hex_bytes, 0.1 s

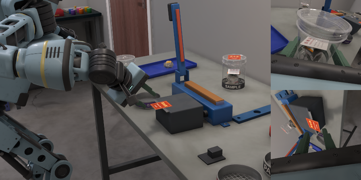R 8 411 961, 51 67 53, -67 70 -24, 35. L -64 472 1363, 89 20 -41, -42 -1 -91, 81. Base. Camera 527, -2 37 93, 100 6 0

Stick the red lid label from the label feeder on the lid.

7ED7E88597FC8487F8AF6800800800800800800517800800800
